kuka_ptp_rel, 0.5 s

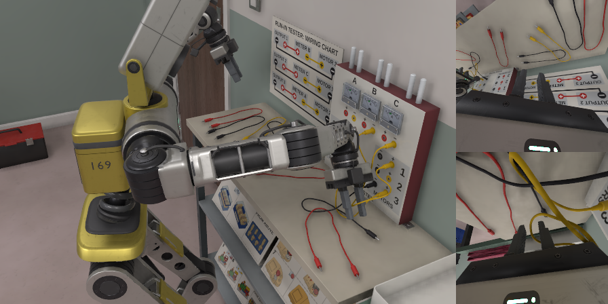R joints 98 2 -119 63 87 -94 137, 541 -120 61, 11 -56 -82, 98 20 -1, 26. L joints 145 106 -104 129 100 -101 10, 312 387 244, 44 -15 -88, 31 95 0, 23. Torso joints 344. Base. Camera 111 -972 798, 10 85 -52, 99 -13 -1

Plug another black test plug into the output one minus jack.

R: PTP_REL {A1 -0.68, A2 0.02, A3 -0.48, A4 0.22, A5 -1.85, A6 2.18, A7 -2.53}
